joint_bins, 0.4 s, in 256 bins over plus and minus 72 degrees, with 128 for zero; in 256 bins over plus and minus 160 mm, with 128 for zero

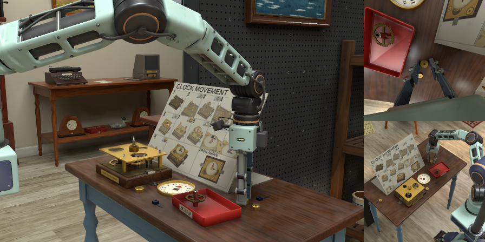R joints 43 68 50 74 -54 61 -109, 618 -164 28, 1 0 -100, 84 54 1, 33. Torso joints 330. Base. Camera -32 -847 395, 55 81 -19, 83 -56 1

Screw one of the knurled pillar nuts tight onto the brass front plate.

128 129 127 127 128 128 128 34 128 128 128 128
